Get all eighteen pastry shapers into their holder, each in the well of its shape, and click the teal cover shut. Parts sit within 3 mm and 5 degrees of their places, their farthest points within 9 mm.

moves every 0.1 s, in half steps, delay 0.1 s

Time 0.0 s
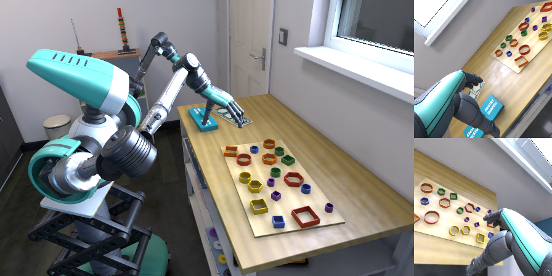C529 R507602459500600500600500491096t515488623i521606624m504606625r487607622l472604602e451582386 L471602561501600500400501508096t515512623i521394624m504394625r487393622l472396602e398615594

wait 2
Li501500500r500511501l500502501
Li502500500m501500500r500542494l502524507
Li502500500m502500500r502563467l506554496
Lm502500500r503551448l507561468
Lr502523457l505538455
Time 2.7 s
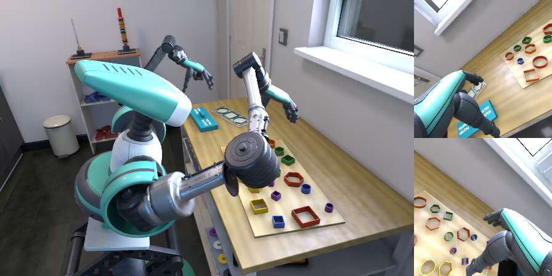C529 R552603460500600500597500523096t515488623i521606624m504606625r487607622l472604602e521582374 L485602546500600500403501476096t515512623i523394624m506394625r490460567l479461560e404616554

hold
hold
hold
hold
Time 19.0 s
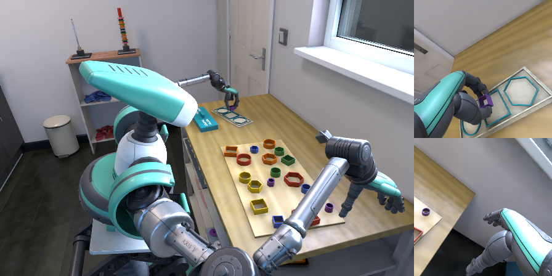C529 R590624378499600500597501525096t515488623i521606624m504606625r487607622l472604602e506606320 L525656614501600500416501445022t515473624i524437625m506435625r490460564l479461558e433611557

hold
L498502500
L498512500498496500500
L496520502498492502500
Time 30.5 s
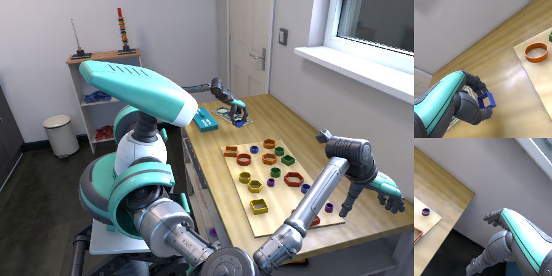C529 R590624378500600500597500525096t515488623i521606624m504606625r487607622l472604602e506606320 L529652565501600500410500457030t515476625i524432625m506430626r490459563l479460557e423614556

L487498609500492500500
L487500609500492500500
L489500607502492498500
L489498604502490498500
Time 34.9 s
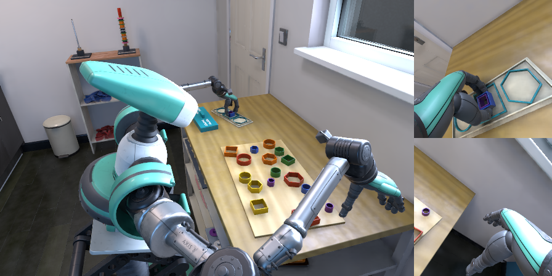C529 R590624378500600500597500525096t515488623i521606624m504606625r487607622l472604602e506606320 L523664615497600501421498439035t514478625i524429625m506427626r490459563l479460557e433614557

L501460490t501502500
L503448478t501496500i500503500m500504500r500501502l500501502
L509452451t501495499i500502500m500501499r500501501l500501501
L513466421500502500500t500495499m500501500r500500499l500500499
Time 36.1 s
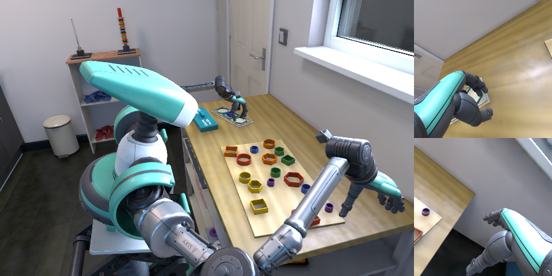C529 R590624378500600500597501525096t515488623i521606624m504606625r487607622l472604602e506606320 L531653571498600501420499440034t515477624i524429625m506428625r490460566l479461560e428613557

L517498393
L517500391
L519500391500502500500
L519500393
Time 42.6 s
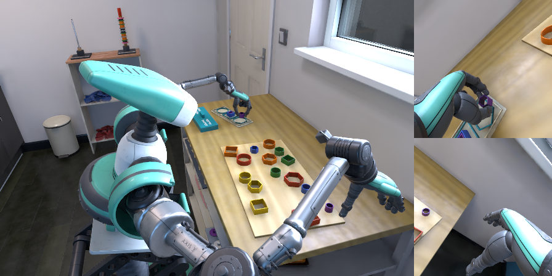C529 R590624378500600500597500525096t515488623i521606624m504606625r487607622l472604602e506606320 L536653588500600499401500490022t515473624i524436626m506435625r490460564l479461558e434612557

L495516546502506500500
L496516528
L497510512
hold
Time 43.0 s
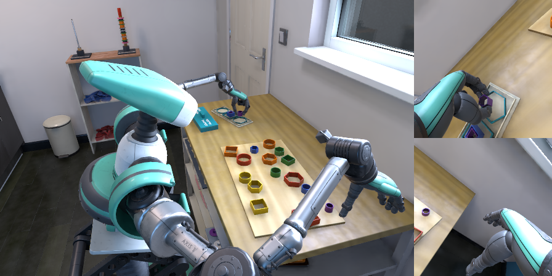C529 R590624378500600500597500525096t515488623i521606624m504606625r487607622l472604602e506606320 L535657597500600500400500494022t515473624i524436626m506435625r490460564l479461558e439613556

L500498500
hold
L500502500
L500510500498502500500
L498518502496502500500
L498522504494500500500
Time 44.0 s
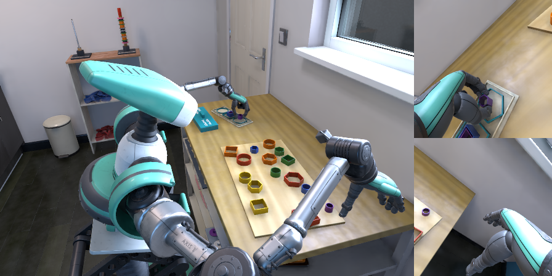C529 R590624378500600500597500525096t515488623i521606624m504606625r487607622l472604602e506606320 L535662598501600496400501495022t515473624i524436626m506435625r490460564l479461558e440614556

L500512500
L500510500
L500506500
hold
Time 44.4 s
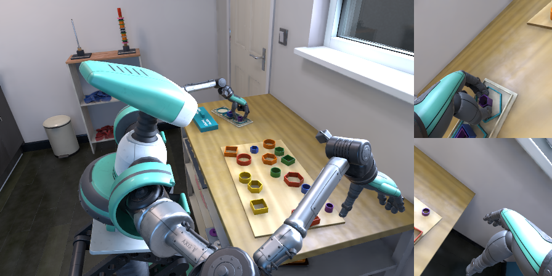C529 R590624378500600500597500525096t515488623i521606624m504606625r487607622l472604602e506606320 L535665598501600497400501495022t515473624i524436626m506435625r490460564l479461558e440615556

hold
Lt500499500
L500498500t500501500i500501500m500501500
Li500499500m500499500
Lt500502500i500498500m500498500
Lt500502500i500497500m500497500
L500498500t500504500i500495500m500496500
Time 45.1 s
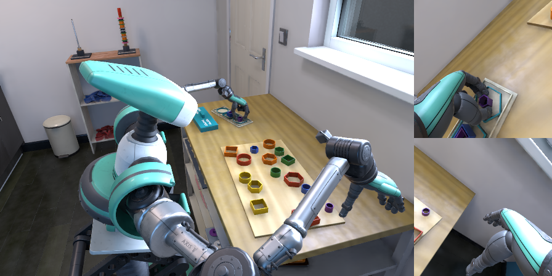C529 R590624378500600500597500525096t515488623i521606624m504606625r487607622l472604602e506606320 L535665598501600497400501494024t515474624i524435626m506434625r490460564l479461558e440615556

L500488500t500503500i500494500m500496500r500500501l500500501
L500476500t500501500i500497500m500498500r500500502
L503460492500498500500t500505500i500494500m500494500l500500502
L507450478500494502500t500508500i500492499m500491500
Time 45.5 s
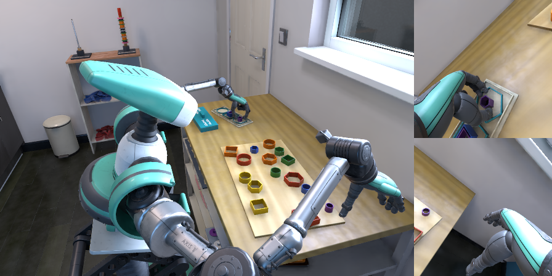C529 R590624378500600500597500525096t515488623i521606624m504606625r487607622l472604602e506606320 L535663598502600496400501494033t515477624i524429626m506430625r490460565l478461558e440614556

L517454451500490502500
L527466426500488500500
L534482408502486500500e490490501
L537494402500484502500e500488500
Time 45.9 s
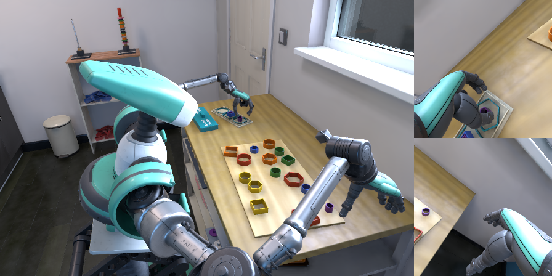C529 R590624378500600500597500525096t515488623i521606624m504606625r487607622l472604602e506606320 L538654588501600497401501488048t515484624i524422625m506421625r490460566l478461560e437613556

L539500398500484502500
L539500398500484500500
L539498398500486500500
L539500398500484500500
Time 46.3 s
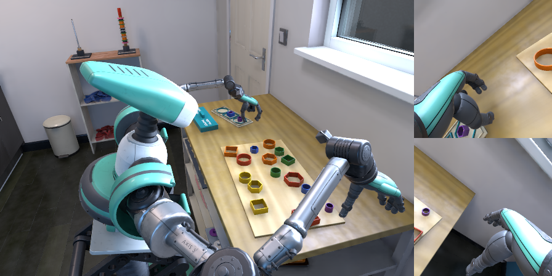C529 R590624378499600500597501525096t515488623i521606624m504606625r487607622l472604602e506606320 L547653568501600498403501477049t515485624i524421625m506421625r490460566l478461560e439611556

L539500398500484502500
L539500398500484502500e555482488
L539500398500484500500e559480484
L539500398500484500500e561482480
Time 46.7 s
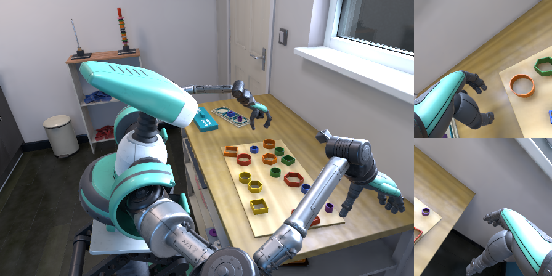C529 R590624378500600500597500525096t515488623i521606624m504606625r487607622l472604602e506606320 L555653546501600498406500466049t515485624i524421625m506421625r490460566l478461560e449609554

L537502400500484502500e574488473
L539500398502484500500e574482467
L539500398502484500500
L539498400500484500500
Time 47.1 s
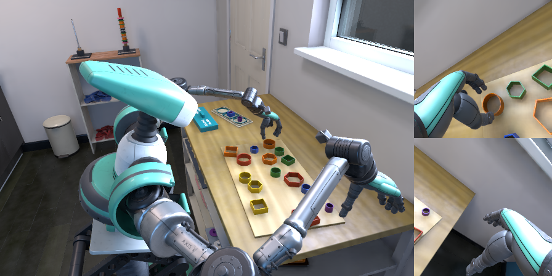C529 R590624378499600500597501525096t515488623i521606624m504606625r487607622l472604602e506606320 L564653525501600499411500455049t515485624i524421625m506421625r490460566l478461560e463605549

L536500404500486500500
L536502410502486500500e570488445
L531504422502488500500e560488446
L524508437500490500500
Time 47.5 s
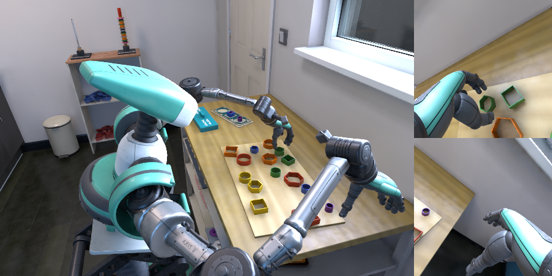C529 R590624378500600500597500525096t515488623i521606624m504606625r487607622l472604602e506606320 L572653504501600499416500446049t515485624i524421625m506421625r490460566l478461560e479603538

L515512457500494500500
L508514474500496500500
L505510490
hold
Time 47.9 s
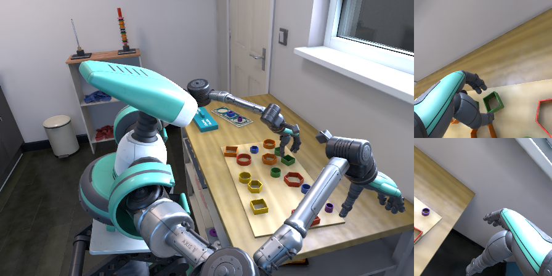C529 R590624378500600500597500525096t515488623i521606624m504606625r487607622l472604602e506606320 L576656494501600500419500441049t515485624i524421625m506421625r490460566l478461560e487603531

L500498500
hold
hold
hold
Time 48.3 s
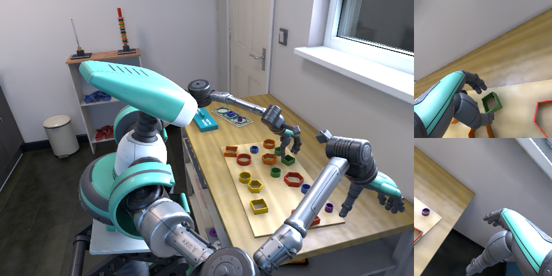C529 R590624378500600500597500525096t515488623i521606624m504606625r487607622l472604602e506606320 L576656494501600500419500441049t515485624i524421625m506421625r490460566l478461560e487603530

L500510500
L500522500
L498528500
L498524500t500496500i499502500m500503500
L500518500t500494500i499505500m500505500
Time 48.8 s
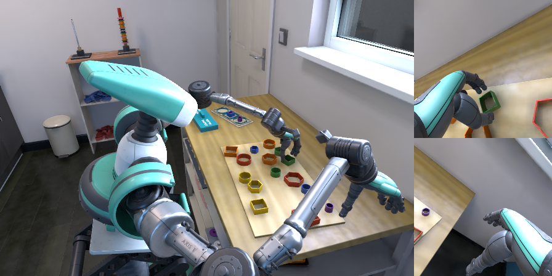C529 R590624378500600500597500525096t515488623i521606624m504606625r487607622l472604602e506606320 L576660494501600500419500441049t515485624i524421625m506421625r490460566l478461560e487604530

L500512500m500505500
Lt500496500i500504500m500505500
Lt500496500i500504500m500505500
Lt500501500m501500500
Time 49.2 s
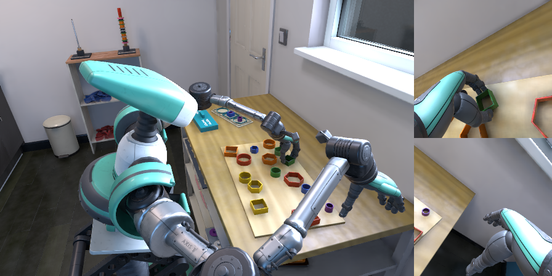C529 R590624378500600500597500525096t515488623i521606624m504606625r487607622l472604602e506606320 L576663494501600500419500441038t515479624i523426625m506426625r490460566l478461560e487606530

Lt500499500i500499501m500501500
Lr500500499l501500499
L500498500t500496500i500499500r500500498
L500488500i500501500m500502500l501500498
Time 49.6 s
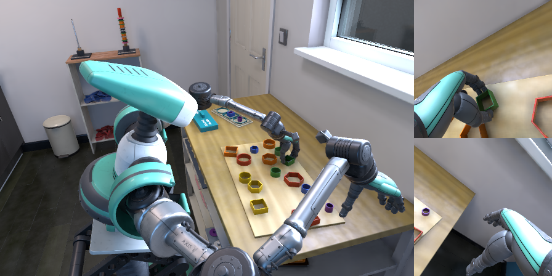C529 R590624378500600500597500525096t515488623i521606624m504606625r487607622l472604602e506606320 L576663494501600500419500441039t515480625i523426626m506427626r490460566l478461559e487606530

L500474502
L495458512m500503499e489478507
L488450527e479474517
L474460554e459484537
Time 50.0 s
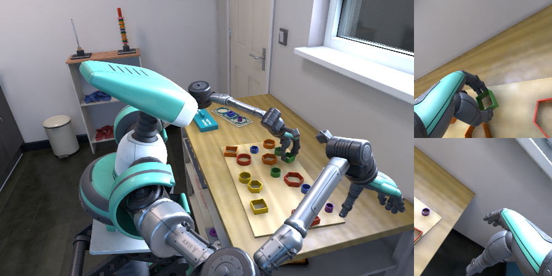C529 R590624378499600500597501525096t515488623i521606624m504606625r487607622l472604602e506606320 L576658495501600500419500441038t515479625i523426626m506427626r490460564l479461558e486604531

L465474580e442494552
L455492599500502502500e430504559
L455494603e424508557
L455498605500502500500e424514551
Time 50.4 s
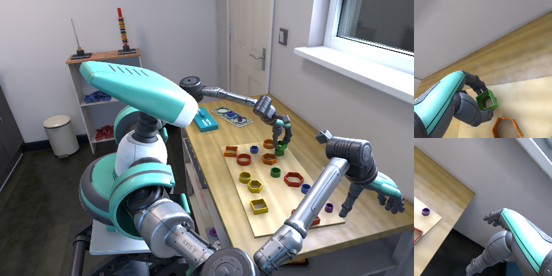C529 R590624378499600500597501525096t515488623i521606624m504606625r487607622l472604602e506606320 L569652510501600500419500442037t515479625i523426626m506428625r490460564l479461558e476602541

L455500605e423514545
L455498605e425512537
L453498605e426512531
L453500605
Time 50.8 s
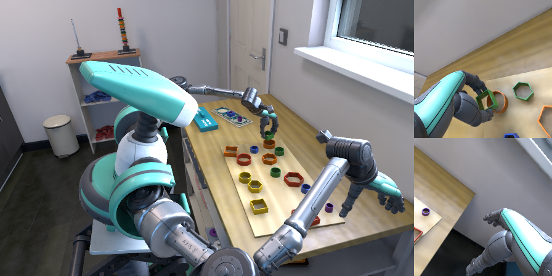C529 R590624378499600500597501525096t515488623i521606624m504606625r487607622l472604602e506606320 L560652532501600500418500442037t515479625i523426626m506428625r490460564l479461558e460604550

L455500605500502500500
L455500605
L455498605
L455498605
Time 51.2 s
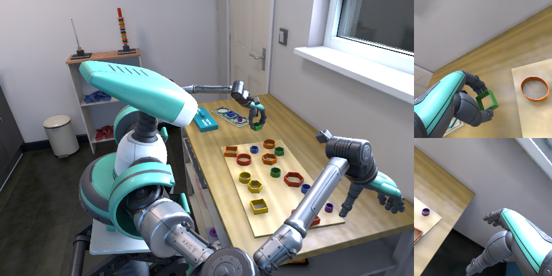C529 R590624378500600500597500525096t515488623i521606624m504606625r487607622l472604602e506606320 L550652555501600500418500443037t515479625i523426626m506428625r490460564l479461558e445608555

L455498605
L455498605500502500500
L455500605
L455498605
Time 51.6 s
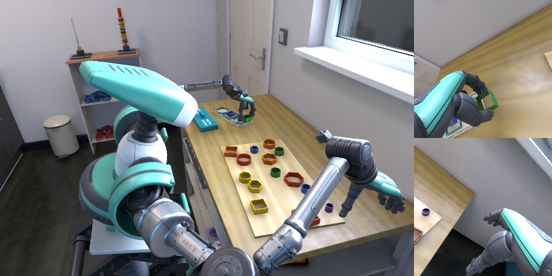C529 R590624378500600500597500525096t515488623i521606624m504606625r487607622l472604602e506606320 L540652577500600499417500444037t515479625i523426626m506428625r490460564l479461558e435611557

L455498605
L457498601e488498501
L460502596502502500500e496494500
L464504582
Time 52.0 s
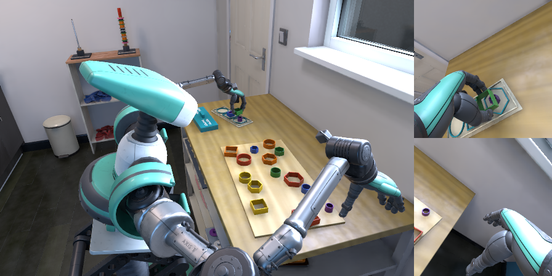C529 R590624378500600500597500525096t515488623i521606624m504606625r487607622l472604602e506606320 L530652599500600499417499444037t515479625i523426626m506428625r490460564l479461558e431612557

L472510564
L481516543
L488516527
hold
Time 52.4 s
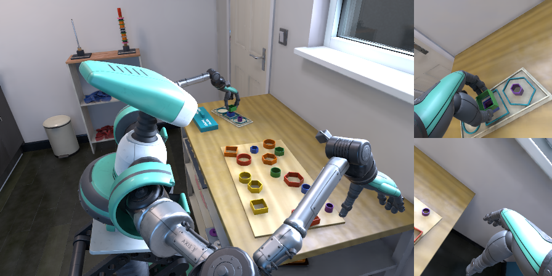C529 R590624378500600500597500525096t515488623i521606624m504606625r487607622l472604602e506606320 L524654613500600500417500445037t515479625i523426626m506428625r490460564l479461558e432612557

hold
L500498500
hold
hold
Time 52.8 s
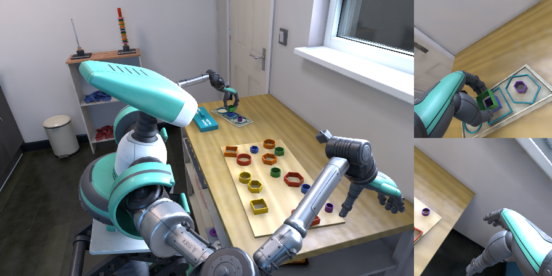C529 R590624378500600500597500525096t515488623i521606624m504606625r487607622l472604602e506606320 L523656615500600500417500445037t515479625i523426626m506428625r490460564l479461558e432612557

L500506500498502498500
L500510500496502500500
L498510500
L500510500
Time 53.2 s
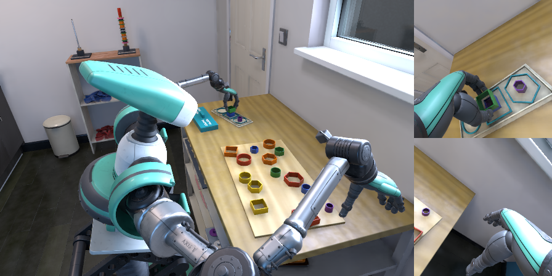C529 R590624378500600500597500525096t515488623i521606624m504606625r487607622l472604602e506606320 L523657615500600498416499445037t515479625i523426626m506428625r490460564l479461558e433612557

L500510500
L500512500
L500514498
L498516500
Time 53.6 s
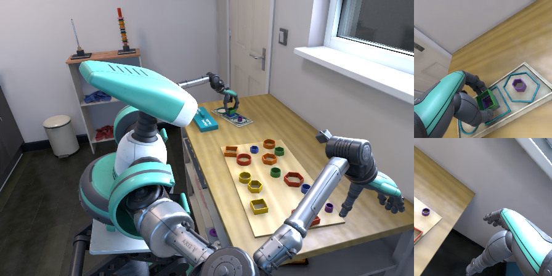C529 R590624378500600500597500525096t515488623i521606624m504606625r487607622l472604602e506606320 L523659615500600498416499445037t515479625i523426626m506428625r490460564l479461558e433613557

L498516500
L500516500
L500512500
L500510500
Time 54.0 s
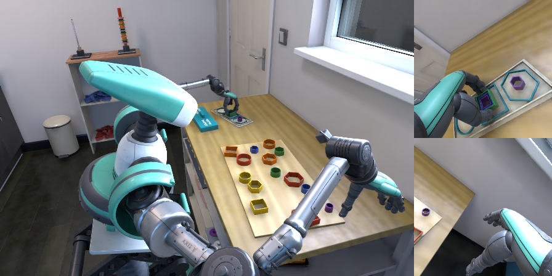C529 R590624378500600500597500525096t515488623i521606624m504606625r487607622l472604602e506606320 L523663615500600498416499445037t515479625i523426626m506428625r490460564l479461558e433613557

L498508500
hold
L500502500
L500502500
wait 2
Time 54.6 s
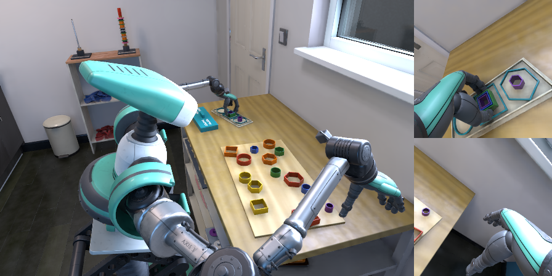C529 R590624378500600500597500525096t515488623i521606624m504606625r487607622l472604602e506606320 L523664615500600498416499445038t515479625i523427626m506427625r490460564l479461558e433614557

L500500500t500499500m500501500
Lt501500500m500501500
Lt500501500i500499500m500499500
Lt500502500i500498500m500498500
Lt500503500i500497500m500497500
L500496500t500503500i500496500m500497500
L498486500t500505500i500496500m500496500r500500501l500500501
L498476498
L501462490500502498500t500502500r500500502l500500502
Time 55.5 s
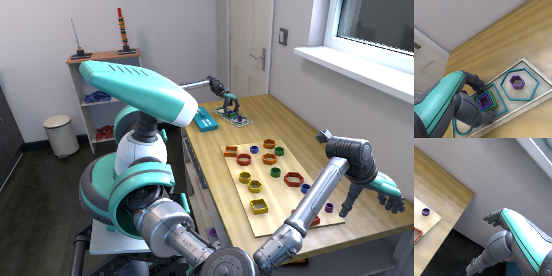C529 R590624378500600500597501525096t515488623i521606624m504606625r487607622l472604602e506606320 L523663615500600498416499445046t515483625i523422626m506423625r490460564l479461558e433614557

L506450476t500496500i500504500m500503500
L509456449500504500500t500495499i500502499m500502499r499500500l500500501
L515470421500508502500t500497500i500503500m500502500r499500500
L518484403500508500500t500499500m500501500
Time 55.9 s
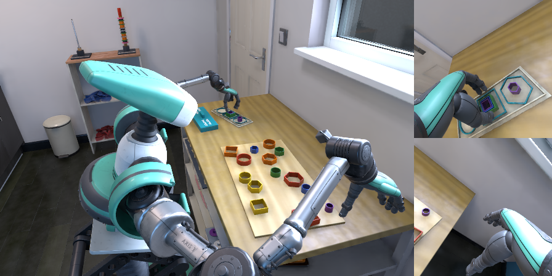C529 R590624378500600500597500525096t515488623i521606624m504606625r487607622l472604602e506606320 L524655609501600499415500447044t515482625i523424626m506424625r490460566l479461560e430613557

L521494395500508500500
L521500393500508500500i500501500
L521500393500510500500
L519500393498508500500
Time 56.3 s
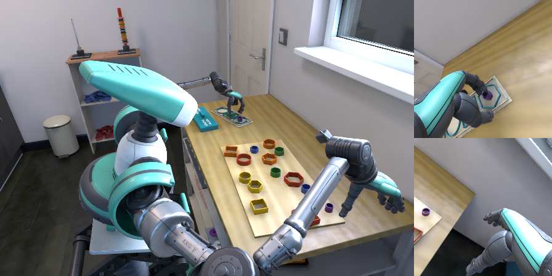C529 R590624378500600500597501525096t515488623i521606624m504606625r487607622l472604602e506606320 L529653588501600499412500452042t515482625i523425626m506425625r490460566l479461560e426614556

L519500393498508500500
L521500393500508502500
L521500393500510500500e520490503
L521500393500510500500e524488504
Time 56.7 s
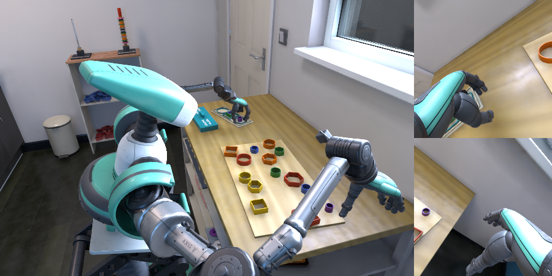C529 R590624378500600500597500525096t515488623i521606624m504606625r487607622l472604602e506606320 L533653566501600500410500457042t515482625i523425626m506425625r490460566l479461560e427614556

L521498395500508500500e534488500
L521502395500508502500e540488501
L521498395500508500500
L519500399498508500500
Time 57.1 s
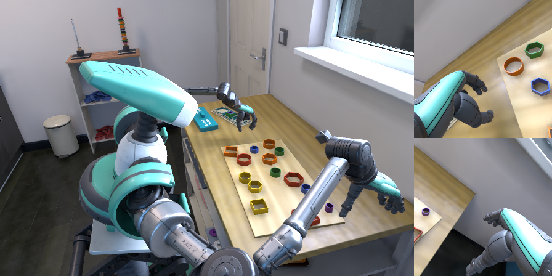C529 R590624378500600500597501525096t515488623i521606624m504606625r487607622l472604602e506606320 L538653543501600500407501463042t515482625i523425626m506425625r490460566l479461560e433611557

L518502405500508500500
L515506419500508500500
L512510435
L509514456498504500500e524492496
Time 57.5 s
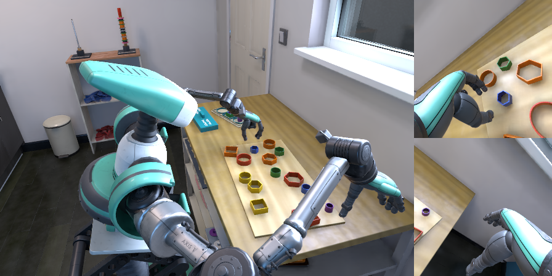C529 R590624378500600500597500525096t515488623i521606624m504606625r487607622l472604602e506606320 L543653524501600500405501468042t515482625i523425626m506425625r490460566l479461560e443609556

L504514472
L503508488
hold
hold
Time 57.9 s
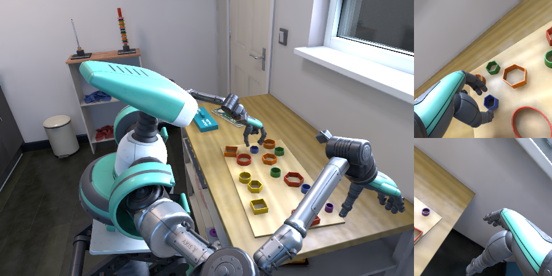C529 R590624378500600500597500525096t515488623i521606624m504606625r487607622l472604602e506606320 L544656517501600499405501470042t515482625i523425626m506425625r490460566l479461560e447608555

hold
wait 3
L498498502
hold
hold
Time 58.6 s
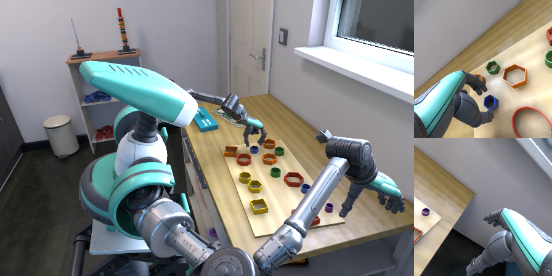C529 R590624378500600500597500525096t515488623i521606624m504606625r487607622l472604602e506606320 L544656517501600499405501470042t515482625i523425626m506425625r490460566l479461560e447608555

hold
L502512500
L502524500
L502530500
L500526500t500497500i500504500m500503500
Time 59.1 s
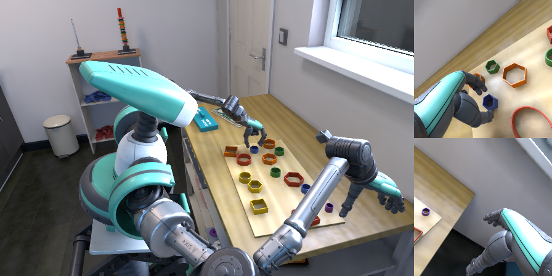C529 R590624378500600500597500525096t515488623i521606624m504606625r487607622l472604602e506606320 L544658517501600499405501470042t515482625i523425626m506425625r490460566l479461560e447609555

L500520500t500495500i500506500m500505500
L498514500t500494500i500506500m500505500
Lt500495500i500506500m500505500
Lt500495500i500506500m500505500
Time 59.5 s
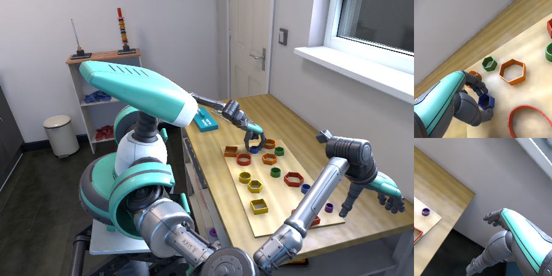C529 R590624378500600500597500525096t515488623i521606624m504606625r487607622l472604602e506606320 L544663517501600499405501470033t515478625i523430626m506429625r490460566l479461560e448610555

Lt500500499i500501500m500505500
L500500500t500497499i500502499m500501500
Li500502499m500499499r500500499l500500499
L500498500r500500498l500500498
